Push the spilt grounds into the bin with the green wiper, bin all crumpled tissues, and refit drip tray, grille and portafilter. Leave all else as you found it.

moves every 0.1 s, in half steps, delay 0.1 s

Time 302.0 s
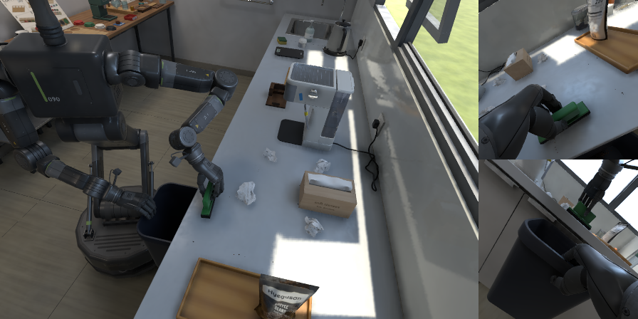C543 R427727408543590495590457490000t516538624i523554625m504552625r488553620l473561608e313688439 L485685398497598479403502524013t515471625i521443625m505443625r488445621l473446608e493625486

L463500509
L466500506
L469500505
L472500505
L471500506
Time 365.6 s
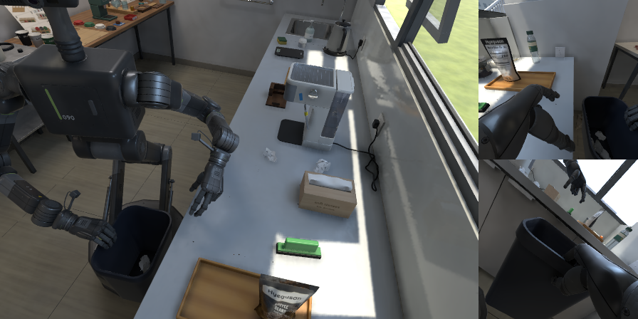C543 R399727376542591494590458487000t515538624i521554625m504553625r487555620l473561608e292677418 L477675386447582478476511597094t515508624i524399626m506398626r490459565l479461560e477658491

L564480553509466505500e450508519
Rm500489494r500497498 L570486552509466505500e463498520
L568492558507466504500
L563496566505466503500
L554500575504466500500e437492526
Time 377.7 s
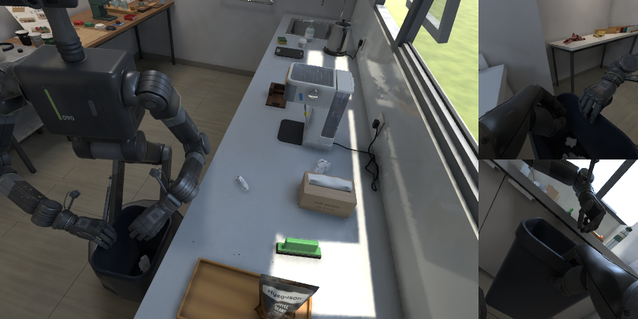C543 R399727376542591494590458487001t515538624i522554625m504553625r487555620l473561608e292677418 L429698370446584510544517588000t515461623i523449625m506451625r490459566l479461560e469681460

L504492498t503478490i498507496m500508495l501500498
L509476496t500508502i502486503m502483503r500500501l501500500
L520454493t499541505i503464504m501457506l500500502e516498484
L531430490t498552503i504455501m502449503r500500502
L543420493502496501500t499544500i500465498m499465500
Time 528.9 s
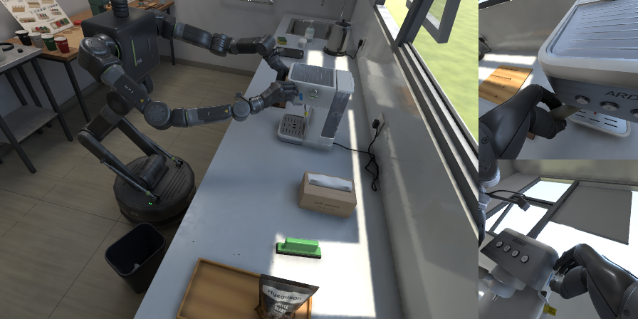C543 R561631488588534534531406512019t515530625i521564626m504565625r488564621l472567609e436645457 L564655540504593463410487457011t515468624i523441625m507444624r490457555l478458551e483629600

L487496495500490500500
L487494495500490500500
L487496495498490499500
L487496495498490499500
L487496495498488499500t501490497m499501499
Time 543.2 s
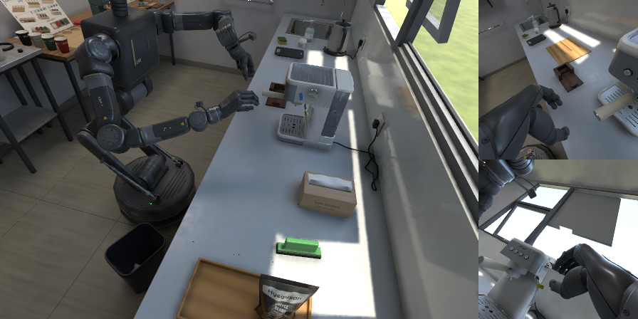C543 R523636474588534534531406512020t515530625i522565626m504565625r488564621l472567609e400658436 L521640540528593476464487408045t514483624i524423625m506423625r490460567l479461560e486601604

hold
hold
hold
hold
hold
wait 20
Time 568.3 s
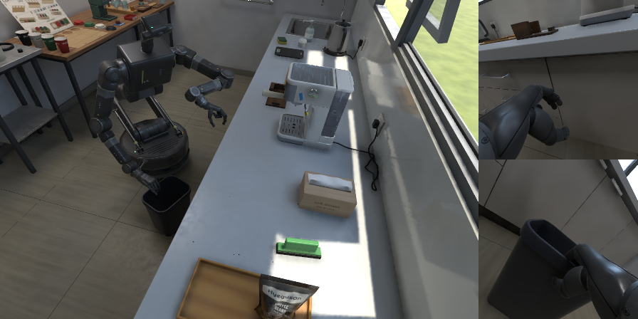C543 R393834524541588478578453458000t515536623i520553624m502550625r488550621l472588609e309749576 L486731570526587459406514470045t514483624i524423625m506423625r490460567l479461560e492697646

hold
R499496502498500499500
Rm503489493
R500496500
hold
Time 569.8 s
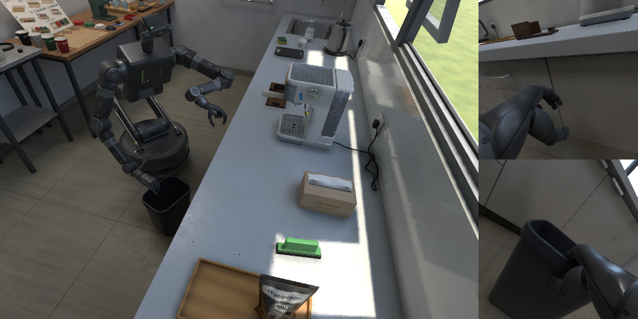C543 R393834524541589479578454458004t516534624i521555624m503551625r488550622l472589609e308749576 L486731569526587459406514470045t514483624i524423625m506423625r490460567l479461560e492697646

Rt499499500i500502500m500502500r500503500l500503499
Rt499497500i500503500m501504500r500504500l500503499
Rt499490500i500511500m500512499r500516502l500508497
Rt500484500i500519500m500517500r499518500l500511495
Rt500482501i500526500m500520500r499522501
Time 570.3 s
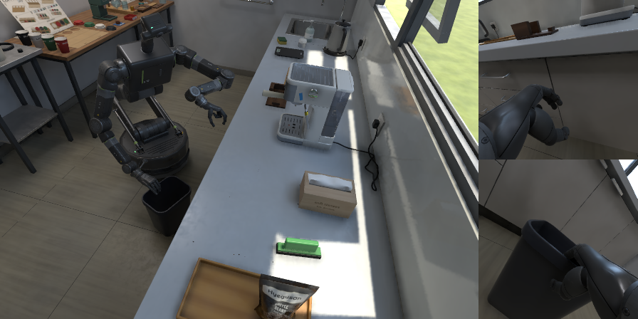C543 R393834524541589478578453458023t515526624i521566624m503563625r488564623l472596607e309749576 L486731569526587459406514470045t514483624i524423625m506423625r490460567l479461560e492697646

Rt500481501i500524500m500519501r500519499l501505497
Rt500482500i500517500m501517500r500514500
Rt500489500i500507501m500515500r500514499l500503499
Rt500495500i500501501r500508500l499506497
Rr500506499
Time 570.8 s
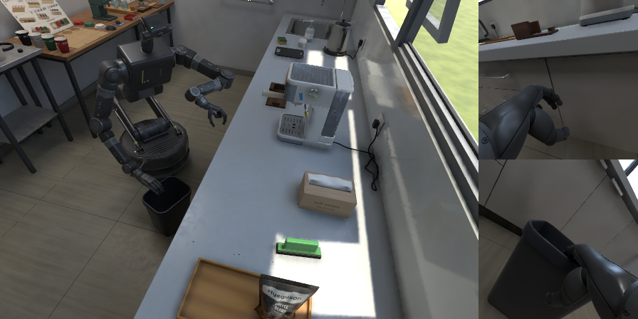C543 R393834524541588478578453459070t515504624i521590625m504588625r487588622l472601604e309749576 L486731569526587459406514470045t514483624i524423625m506423625r490460567l479461560e492697646

Rm500501500
hold
hold
hold
hold
hold
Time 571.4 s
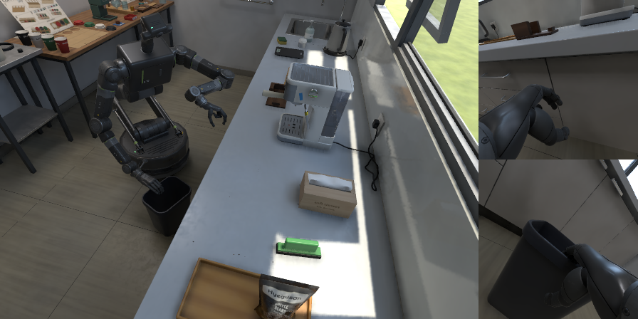C543 R393834524541588478578453459070t514504625i521589626m504589625r487590621l472604602e309749576 L486731569526587459406514470045t514483624i524423625m506423625r490460567l479461560e492697646

hold
Rl500499500
Rl500498501
Rl500498501
Rl500496502
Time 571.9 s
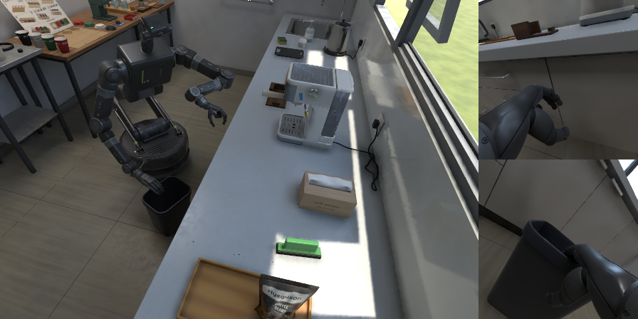C543 R393834524541588478578453459070t514504625i521589626m504589625r487590621l472602603e309749576 L486731569526587459406514470045t514483624i524423625m506423625r490460567l479461560e492697646

hold
R499498502l500496502
R496502502l501496502
R495496504
R492484507l501496502
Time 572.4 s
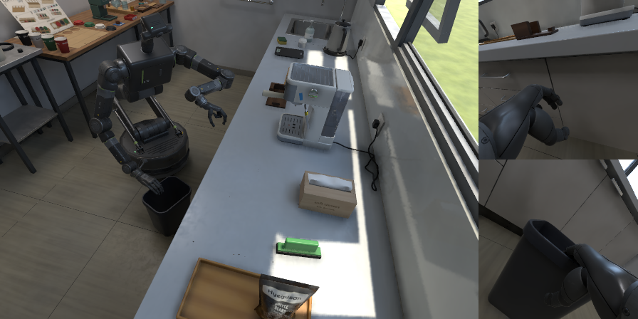C543 R392834524541588478578453459070t514504625i521589626m504589625r487590621l473596606e308749577 L486731569526587459406514470045t514483624i524423625m506423625r490460567l479461560e492697646

R489472507l500497502
R488460509
R489448507l500497501
R492440507
R492430507
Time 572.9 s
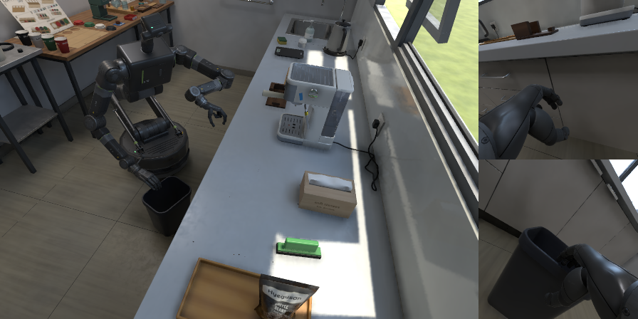C543 R389822526541589478578453458070t514504625i521589626m504589625r487590621l473590609e298745579 L486731569526587459406514470045t514483624i524423625m506423625r490460567l479461560e492697646

R493418505
R495408504
R495398504500500500500l499503499
R495392504
R498390503
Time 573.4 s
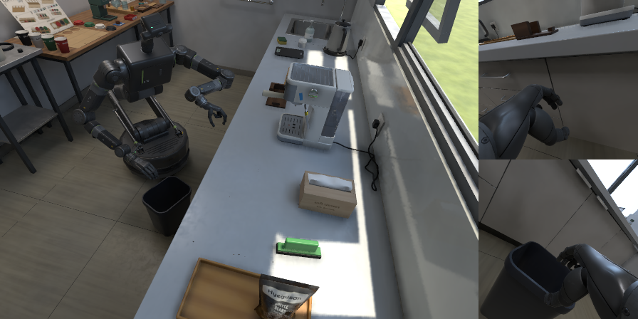C543 R388797527541589478578454458070t514504625i521589626m504589625r487590621l473589609e284736578 L486731569526587459406514470045t514483624i524423625m506423625r490460567l479461560e492697646

R498388503
R497390505
R497394505
R498396503
R498416503
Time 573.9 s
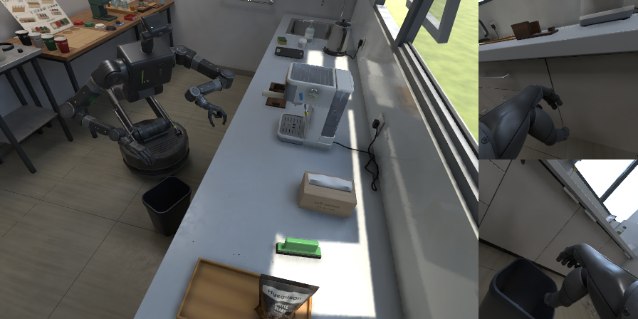C543 R387771528541589478578454458070t514504625i521589626m504589625r487590621l473590609e276726574 L486731569526587459406514470045t514483624i524423625m506423625r490460567l479461560e492697646

R498440503
R499466502
hold
hold
hold
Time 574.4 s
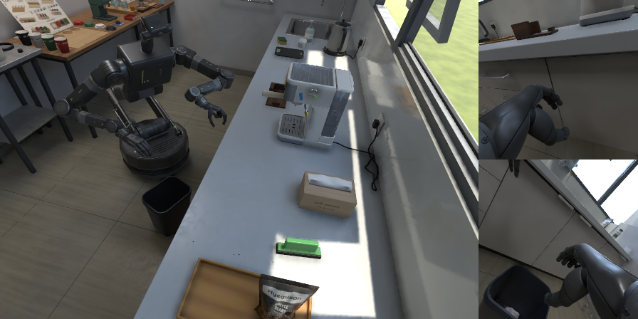C543 R387760528541589478578454458070t514504625i521589626m504589625r487590621l473590609e273720570 L486731569526587459406514470045t514483624i524423625m506423625r490460567l479461560e492697646

hold
hold
hold
hold
hold
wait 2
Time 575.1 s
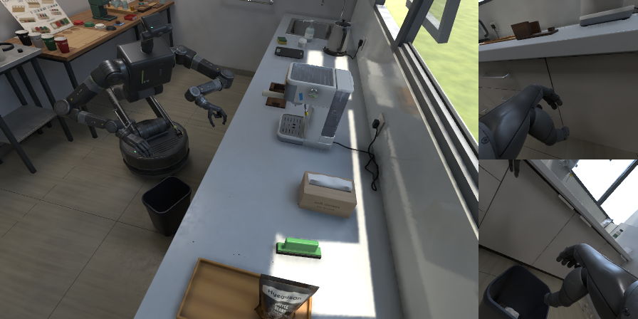C543 R387760528541589478578454458070t514504625i521589626m504589625r487590621l473590609e273720570 L486731569526587459406514470045t514483624i524423625m506423625r490460567l479461560e492697646

hold
R499492502 L499492502
R500482500e501488498 L499482502e494492503
R500470500498500499500e502480501 L499470502498500499500e485490510
R499460502e501470505 L499458502e478488515
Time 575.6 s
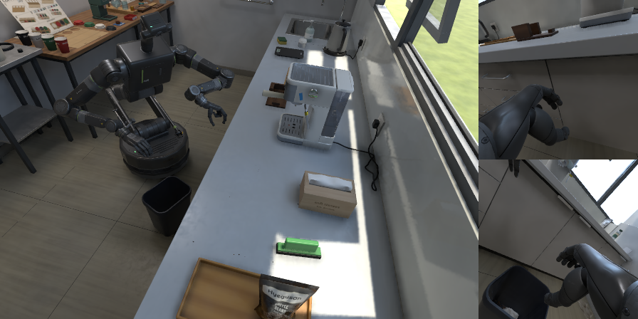C543 R387756528541588478578453459070t514504625i521589626m504589625r487590621l473590609e273718570 L486726569527587458406514470045t514483624i524423625m506423625r490460567l479461560e491696647

R498458503e504464505 L498456503e472488516
R502450501e503458502 L501448503498500499500e470482515
R502446501e502456501 L501448503e469480514
R499450502500500500500e501456503 L501452503e471474511
R499454502e502458504 L499456502e473470510
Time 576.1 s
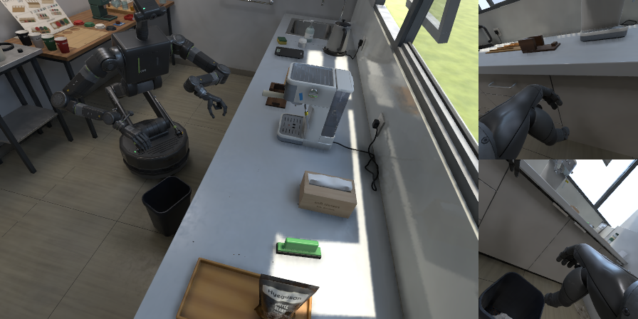C543 R387744528542588478578453459070t514504625i521589626m504589625r487590621l473590609e273709571 L486714569527587458406515470045t514483624i524423625m506423625r490460567l479461560e485692650

R499458502e502460504 L501458503e475470511
R500458500e502460504 L502458501e476470509
R501460503e502460504 L500460500e476468509
R501460503e502460504 L499460502e476468509
R501458503e502458504 L501460503e476466509
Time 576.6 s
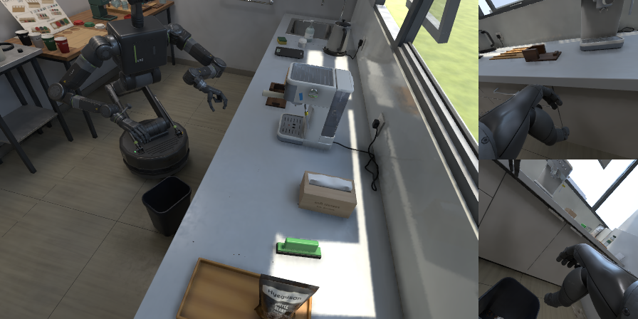C543 R387732528542588478578453459070t514504625i521589626m504589625r487590621l473590609e273695573 L486702569527586458406515470045t514483624i524423625m506423625r490460567l479461560e476681654

R499456502e502458504 L499460502e474466508
R499456502e501458503 L501458503e475468507
R499460502e502460501 L501460503e477470508
R501462503e502460501 L501460503e476470505
R501460503e502460501 L499460502e476470505
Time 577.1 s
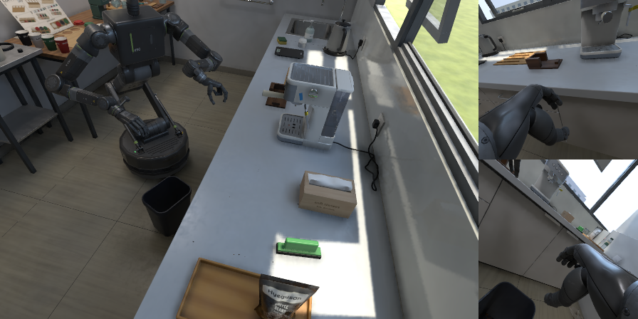C543 R387721528542588478578453459070t514504625i521589626m504589625r487590621l473590609e274684573 L486691569527587458406515470045t514483624i524423625m506423625r490460567l479461560e470672656

R499458502e501460503 L499462502e477470503
R499460502e502460504 L501462503e477470503
R501460503e502460504 L501460503500500500500e476470502
R501460503e502460504 L501462503e474472501
R499462502e502460504 L499464502e474474501
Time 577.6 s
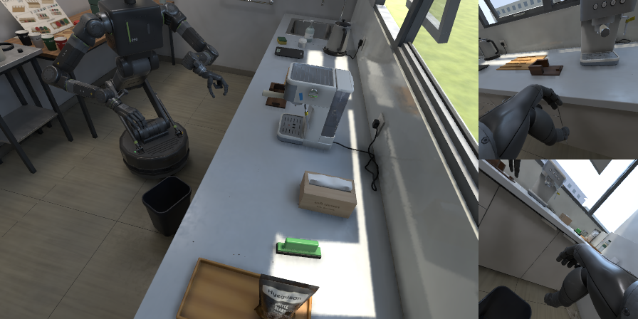C543 R387710528542588478578453459070t514504625i521589626m504589625r487590621l473590609e274673574 L486681569527587458406515470045t514483624i524423625m506423625r490460567l479461560e463664657

R499460502502500501500e502460501 L501462503500500500500e472476500
R501464503e503462502 L501464503e469480501
R501470503e504464505 L499472502e467482502
R499480502e503472506 L501484503500500500500e468492500
Re501488503 L501494503502500501500e474506497
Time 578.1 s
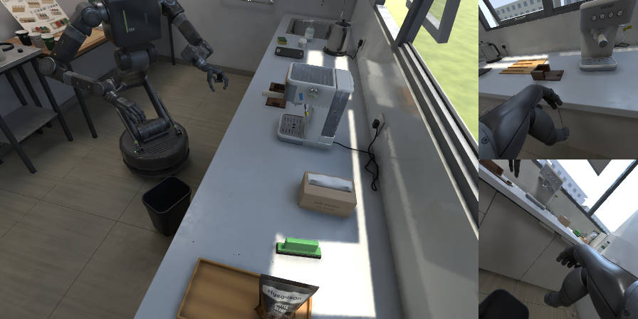C543 R387702528541588478578453459070t514504625i521589626m504589625r487590621l473590609e275663575 L486673569527587458406515470045t514483624i524423625m506423625r490460567l479461560e455659657

R501498503 Le484510495
hold
hold
hold
hold
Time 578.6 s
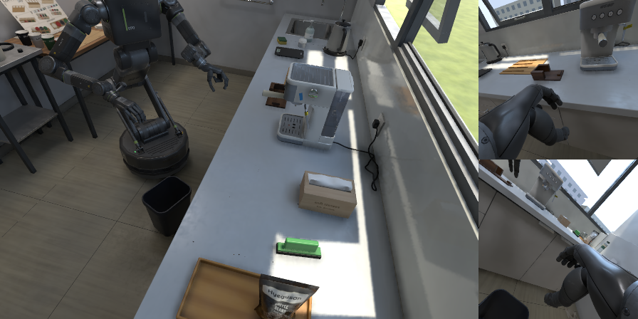C543 R387702528541588478578453458070t514504625i521589626m504589625r487590621l473590609e275663576 L486673569526587459406514470045t514483624i524423625m506423625r490460567l479461560e453660656

hold
hold
hold
hold
hold
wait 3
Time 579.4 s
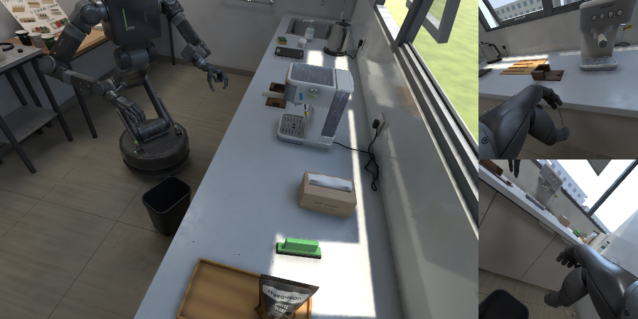C543 R387702528541588478578453458070t514504625i521589626m504589625r487590621l473590609e275663576 L486673569526587459406514470045t514483624i524423625m506423625r490460567l479461560e453660656

hold
hold
hold
hold
hold
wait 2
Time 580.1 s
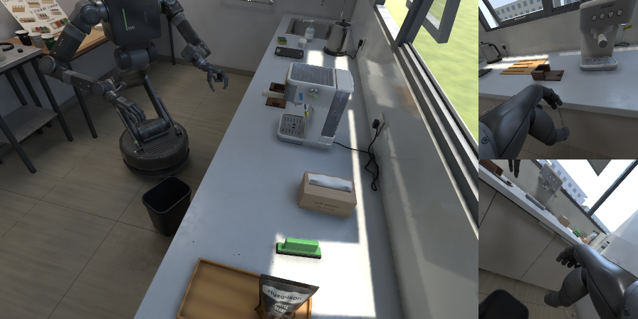C543 R387702528541588478578453458070t514504625i521589626m504589625r487590621l473590609e275663576 L486673569526587459406514470045t514483624i524423625m506423625r490460567l479461560e453660656

hold
hold
hold
hold
hold
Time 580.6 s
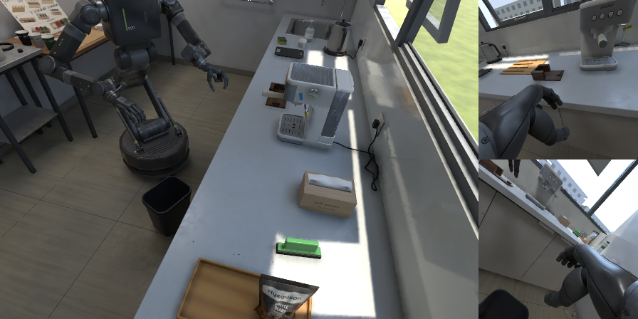C543 R387702528541588478578453458070t514504625i521589626m504589625r487590621l473590609e275663576 L486673569526587459406514470045t514483624i524423625m506423625r490460567l479461560e453660656

done
